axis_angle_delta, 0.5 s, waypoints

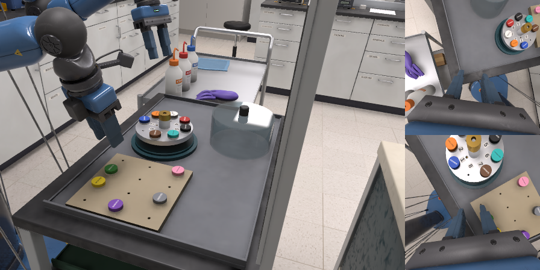R 395 -197 79, 17 26 -95, 82 -57 0, 34. L 448 133 158, 27 -22 -94, -62 -78 0, 40. Base. Camera 591 -760 417, -1 87 -50, 100 5 6

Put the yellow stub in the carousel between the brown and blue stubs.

right position: 0.4 -8.7 -1.6; rotation: -0.09 0.01 -1.00 6.2
left position: 0.1 0.0 -0.1
base: 0.0 0.0 0.0
